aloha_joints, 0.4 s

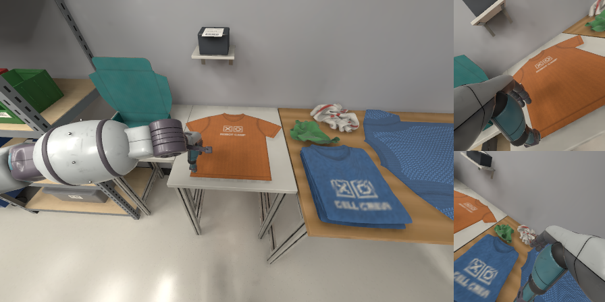R joints 41 147 -40 121 -20 20 149, 493 -579 364, 0 0 -100, 100 0 0, 119, tips 21 -14 152, 30 130 154, 6 130 155. L joints 93 52 -82 128 35 -80 76, 633 121 72, 0 0 -100, -100 4 0, 67, tips 21 -14 153, 30 -100 155, 6 -103 154. Torso joints 432. Base. Head 0 48. Camera 217 0 584, 67 0 -74, 0 -100 0
[1.629, 0.900, -1.431, 2.231, 0.619, -1.399, 1.326, 0.56, 0.021, -0.014, 0.153, 0.030, -0.100, 0.155, 0.006, -0.103, 0.154, 0.707, 2.561, -0.704, 2.113, -0.345, 0.350, 2.593, 1.00, 0.021, -0.014, 0.152, 0.030, 0.130, 0.154, 0.006, 0.130, 0.155, 0.432, 0.000, 0.000, 0.000, 0.001, 0.839]

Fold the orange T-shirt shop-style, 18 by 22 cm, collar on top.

[1.614, 0.902, -1.435, 2.226, 0.600, -1.389, 1.329, 0.44, 0.021, -0.022, 0.153, 0.030, -0.094, 0.154, 0.006, -0.098, 0.154, 0.706, 2.561, -0.704, 2.113, -0.346, 0.350, 2.593, 1.00, 0.021, -0.014, 0.152, 0.030, 0.130, 0.154, 0.006, 0.130, 0.155, 0.432, 0.000, 0.000, 0.000, 0.000, 0.839]
